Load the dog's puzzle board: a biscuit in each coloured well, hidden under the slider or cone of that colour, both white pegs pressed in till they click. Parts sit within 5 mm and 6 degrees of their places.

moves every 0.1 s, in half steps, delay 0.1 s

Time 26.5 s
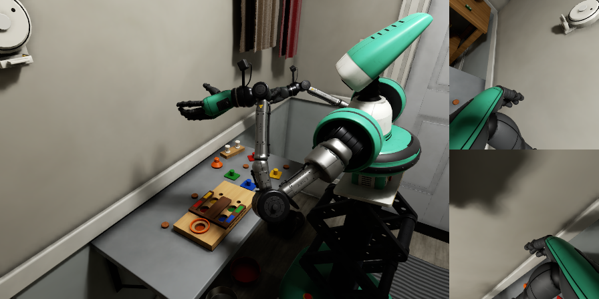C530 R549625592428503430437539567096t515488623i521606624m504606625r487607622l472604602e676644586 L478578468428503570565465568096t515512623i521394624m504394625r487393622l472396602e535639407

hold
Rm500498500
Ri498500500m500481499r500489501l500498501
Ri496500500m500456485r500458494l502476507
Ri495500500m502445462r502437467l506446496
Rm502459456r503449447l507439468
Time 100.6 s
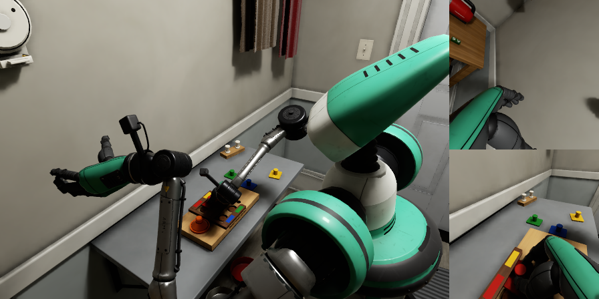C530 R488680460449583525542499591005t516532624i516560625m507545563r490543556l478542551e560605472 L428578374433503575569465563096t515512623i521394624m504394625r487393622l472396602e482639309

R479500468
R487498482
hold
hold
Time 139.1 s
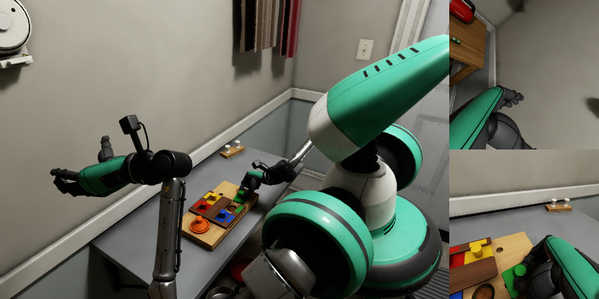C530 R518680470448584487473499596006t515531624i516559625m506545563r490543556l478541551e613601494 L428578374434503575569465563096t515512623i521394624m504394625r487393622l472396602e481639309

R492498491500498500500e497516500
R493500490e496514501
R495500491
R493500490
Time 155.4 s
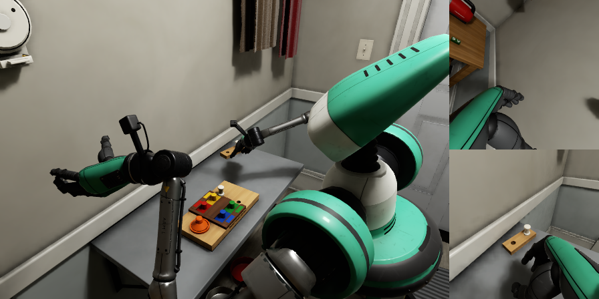C530 R512669532447583518533500595021t515522624i515572625m506543574r490540566l478539559e609601494 L428578374434503575569465563096t515512623i521394624m504394625r487393622l472396602e482639309

R526504603501506501500
R526508603501506501500
R525510602500506500500
R524512595
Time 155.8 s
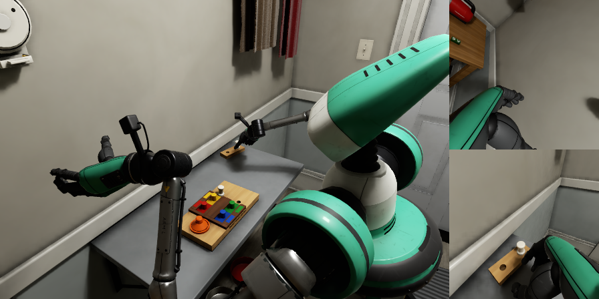C530 R517670555448583520536500593021t515522624i515572625m506543574r490540566l478539559e610603494 L429578374434503575569465563096t515512623i521394624m504394625r487393622l472396602e482639309

R520512587501504499500
R515510567503504500500
R509506546501504501500
R506504522
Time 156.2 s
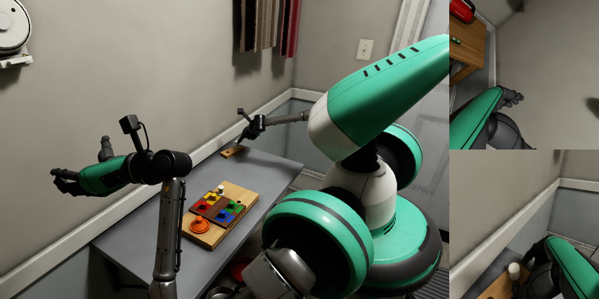C530 R521673571448583522538500592021t515522624i515572625m506543574r490540566l478539559e605606493 L428578374433503575569465563096t515512623i521394624m504394625r487393622l472396602e482639309

hold
hold
hold
R500500500
R493508504
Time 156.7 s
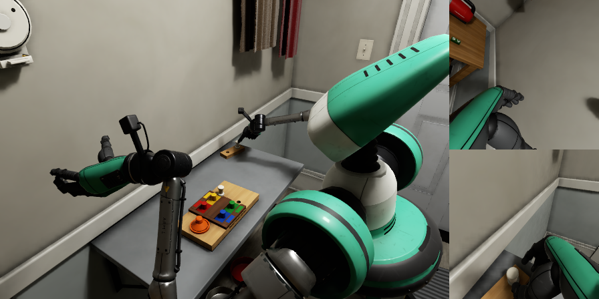C530 R522673573448583522539500592021t515522624i515572625m506543574r490540566l478539559e604607493 L428578374433503575569465563096t515512623i521394624m504394625r487393622l472396602e482639309

R483520510
R478530512
R484534509
R491534505
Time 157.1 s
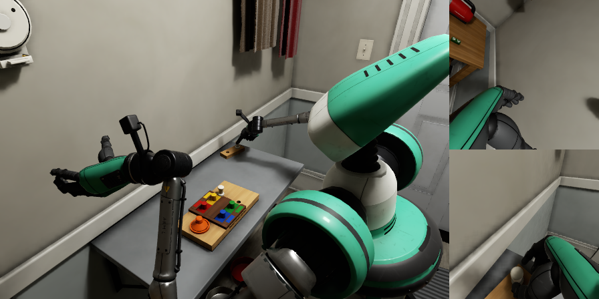C530 R519677575448583522539500592021t515522624i515572625m506543574r490540566l478539559e599610492 L428578374433503575569465563096t515512623i521394624m504394625r487393622l472396602e482639309

R496530501
R499522501
hold
hold
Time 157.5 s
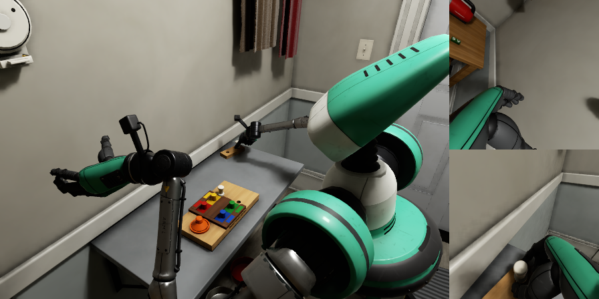C530 R518683575448583522539500592021t515522624i515572625m506543574r490540566l478539559e595614491 L428578374433503575569465563096t515512623i521394624m504394625r487393622l472396602e482639309

hold
Rt500505500i500497500
hold
Rt500505500i500497500
Rt500504500i500497500
